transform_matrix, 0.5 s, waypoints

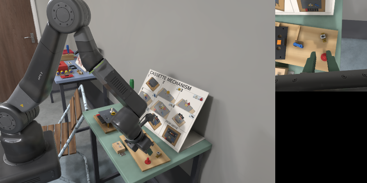R 505 -233 69, 51 12 -85, 22 -98 -1, 25. Camera 165 -759 607, 44 80 -40, 88 -47 2
matrix: 0.829 0.221 0.514 0.505 0.184 -0.975 0.122 -0.233 0.528 -0.006 -0.849 0.069; gripper: 0.025

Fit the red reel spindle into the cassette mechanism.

matrix: 0.830 0.215 0.515 0.504 0.182 -0.977 0.115 -0.244 0.528 -0.001 -0.850 0.061
